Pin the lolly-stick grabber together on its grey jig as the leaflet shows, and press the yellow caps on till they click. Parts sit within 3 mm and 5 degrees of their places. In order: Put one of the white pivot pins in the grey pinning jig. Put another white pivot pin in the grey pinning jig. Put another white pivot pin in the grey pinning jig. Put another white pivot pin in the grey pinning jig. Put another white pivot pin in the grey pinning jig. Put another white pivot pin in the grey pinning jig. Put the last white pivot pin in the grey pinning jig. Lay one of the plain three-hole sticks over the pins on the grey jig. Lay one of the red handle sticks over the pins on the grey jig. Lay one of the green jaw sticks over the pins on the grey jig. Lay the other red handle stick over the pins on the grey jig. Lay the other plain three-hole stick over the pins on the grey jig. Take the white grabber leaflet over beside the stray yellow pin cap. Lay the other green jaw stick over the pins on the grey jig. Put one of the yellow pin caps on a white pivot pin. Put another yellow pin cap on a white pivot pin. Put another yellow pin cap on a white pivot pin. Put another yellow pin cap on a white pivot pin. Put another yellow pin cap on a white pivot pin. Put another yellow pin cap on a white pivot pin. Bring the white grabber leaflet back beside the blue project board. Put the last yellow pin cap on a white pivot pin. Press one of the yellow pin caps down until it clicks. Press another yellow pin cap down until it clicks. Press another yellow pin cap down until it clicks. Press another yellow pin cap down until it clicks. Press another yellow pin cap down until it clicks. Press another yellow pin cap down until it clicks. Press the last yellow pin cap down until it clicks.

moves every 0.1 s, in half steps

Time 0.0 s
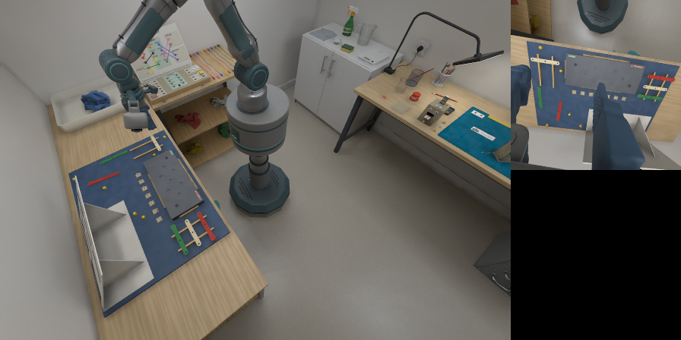C556 R395654406500600500547500412090e463549458

R502498502
B504502502
B515508509
B529515517
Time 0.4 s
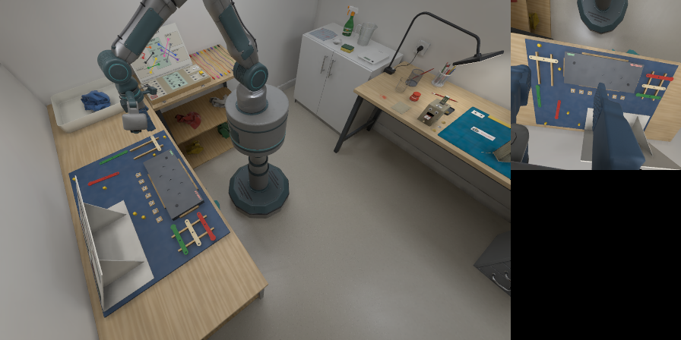C556 R394654402500600500548500412090e462549456

B541522525
B549526530
B552528531
R504496501 B549526530
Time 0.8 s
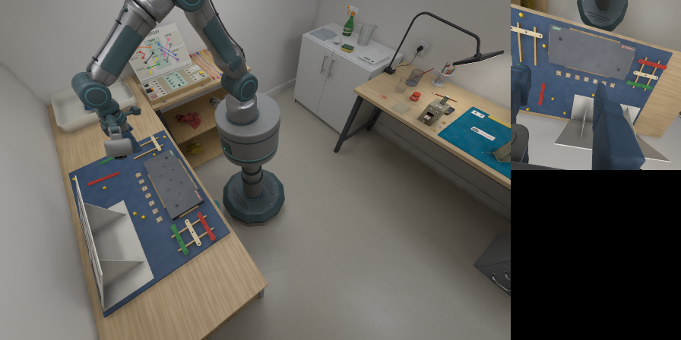C556 R389655373501600500555500417090e452549435

B542522525
B530516518
B516508509
hold
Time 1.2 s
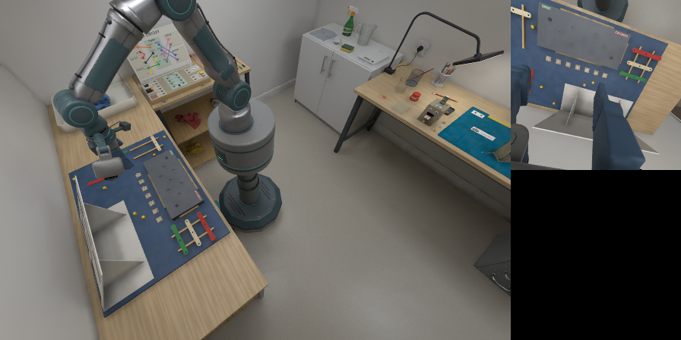C556 R387654358500600501559500419090e448548421

hold
hold
hold
hold
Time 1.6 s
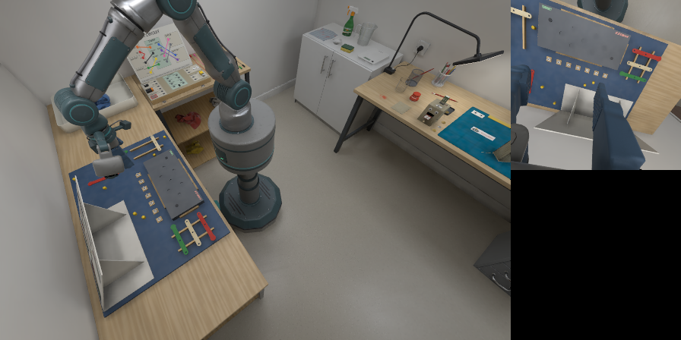C556 R387654359501600500559500419090e447549421

hold
hold
R502498502
R500506502e495510497
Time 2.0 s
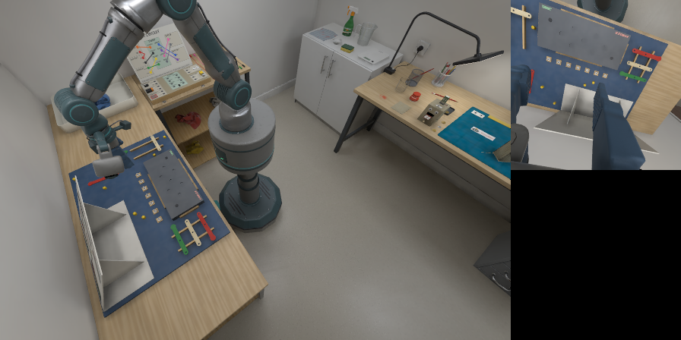C556 R387654359501600500559500419090e447549421

R500516502e495520497
R500526502e497530496
R502534502e498538498
R502542502e497544496
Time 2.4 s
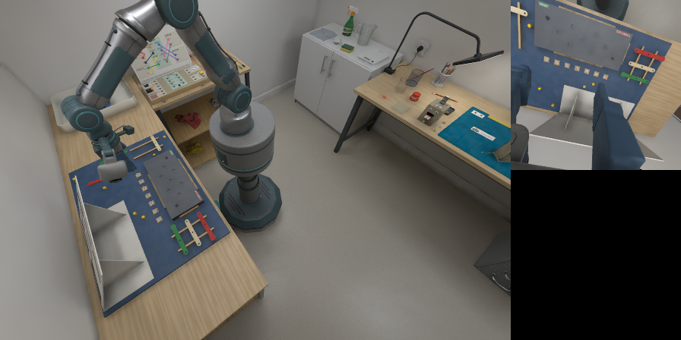C556 R387661359501600500559500419090e447554420

R502550502e495548495
R500550502e495548495
R500548502e495548497
R503542504e498546498
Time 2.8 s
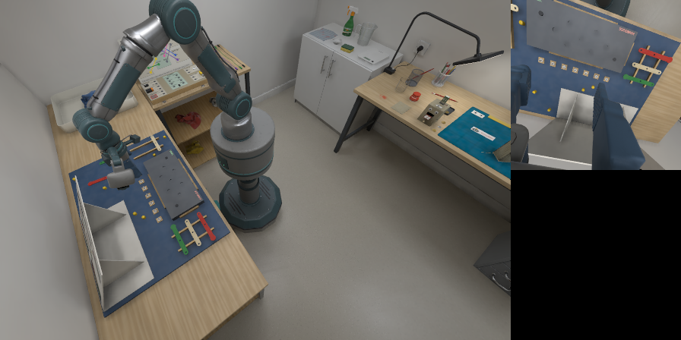C556 R387670359501600500559500419090e446563420

R503542504e498546498
R502542502e497546496
R500540502e495546497
R500542502e497546496
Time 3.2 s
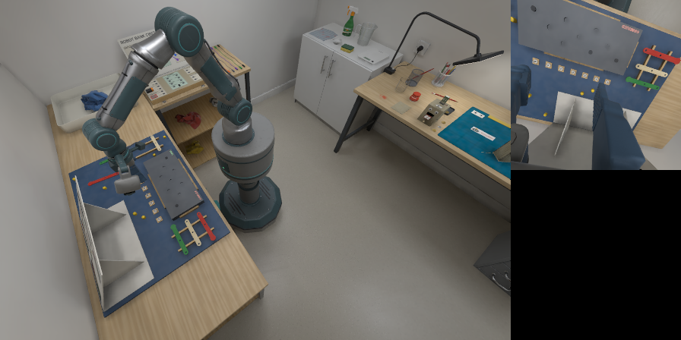C556 R387680359501600500559500419090e446572420

R500540502e498546498
R502542502e497546496
R502538502e498544498
R502542502e497544496
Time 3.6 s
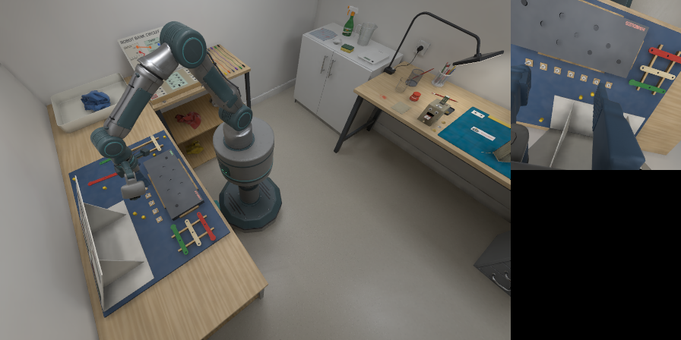C556 R387689359501600500559500419090e446581420

R500540502e498544498
R500540502e497546496
R500540502e498546498
R502540502e498546498
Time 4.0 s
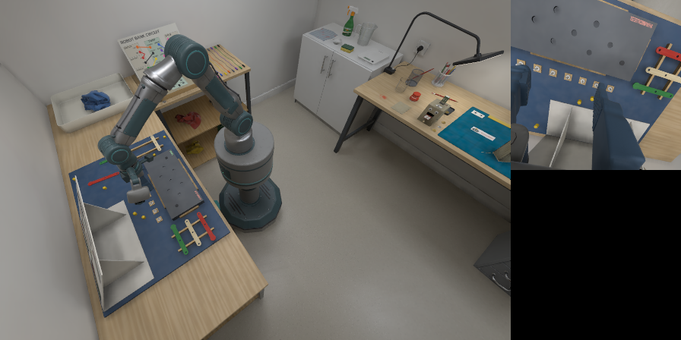C556 R387698359501600500559500419090e446590420

R502542502e498546498
R502544502e497546496
R500542502e497546496
R500542502e497546496
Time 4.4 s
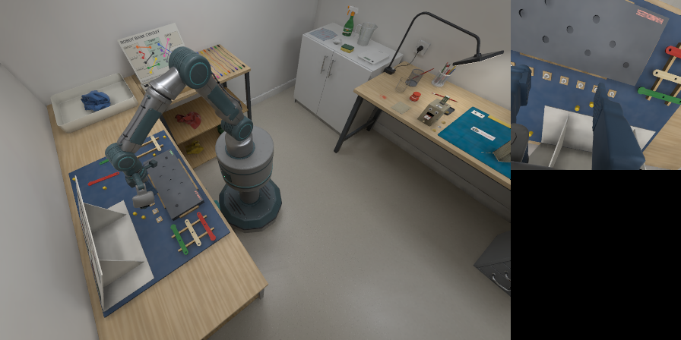C556 R387707359501600500559500419090e446599420

R500538502e498546498
R502534502e500544500
R502522502e500538502
R502512502e500524500
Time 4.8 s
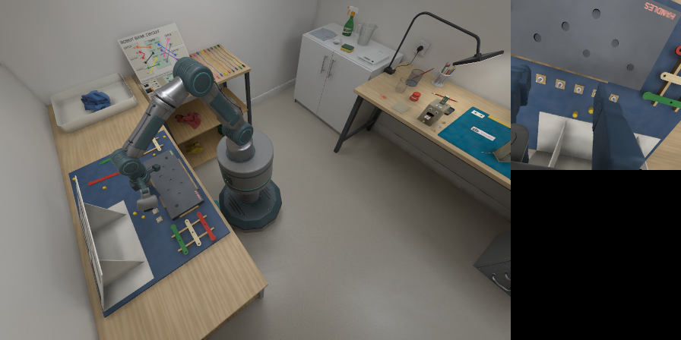C556 R387714359501600500559500419090e447608421

hold
R500500502
hold
hold
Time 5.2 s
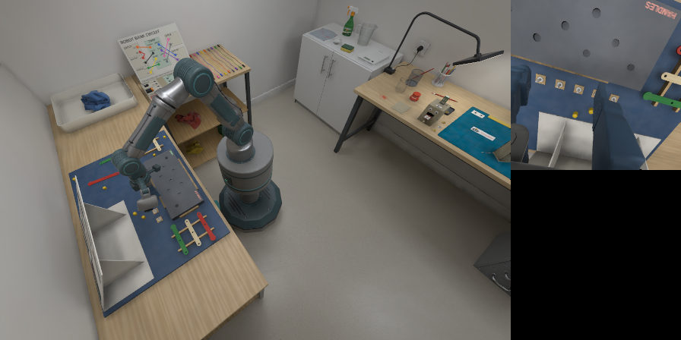C556 R387714359501600500559500419090e447609421

hold
R501504492496500499460
R501510478491500495460
R500522454484500488460
R499532436477500483460
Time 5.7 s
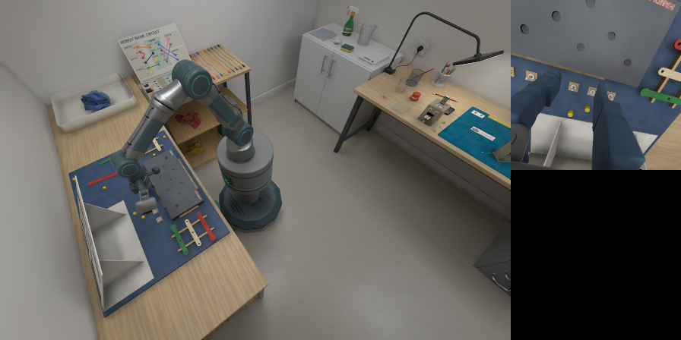C556 R387716354504600495559493419050e444610419

R500538429473500482463
R501534435473502482500
R503530447478502487500
R501526462487500492500
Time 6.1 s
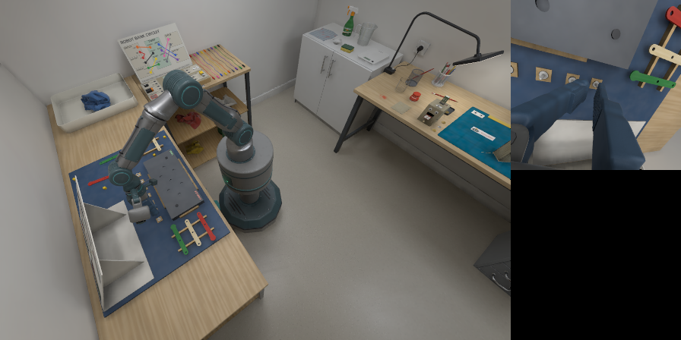C556 R387723342515597480556475421013e436615413

R501518478494500497500
R501512490
R502504498498500500500
hold
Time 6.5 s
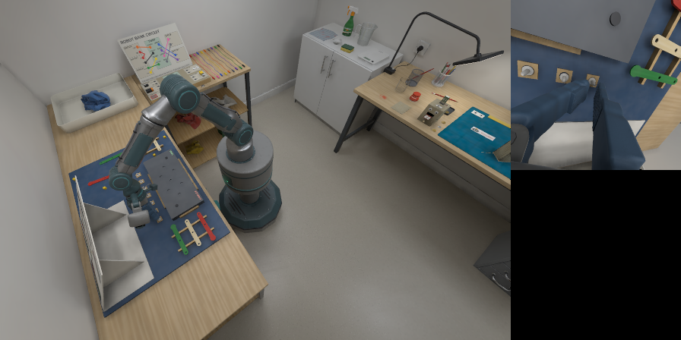C556 R387727338518595476556470423013e434617410

hold
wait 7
R503496504
hold
hold
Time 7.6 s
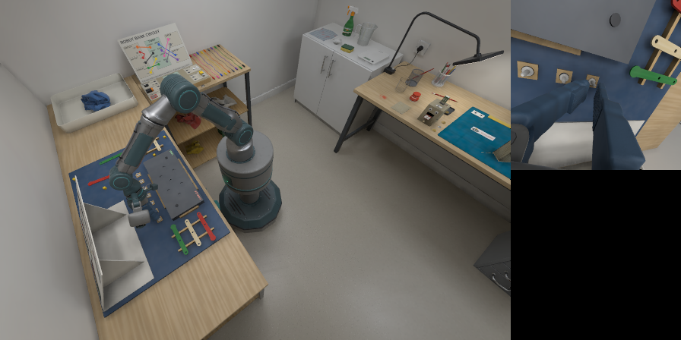C556 R387727338518595476556470423013e435617411

hold
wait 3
R502506498
R503514494
R505520493
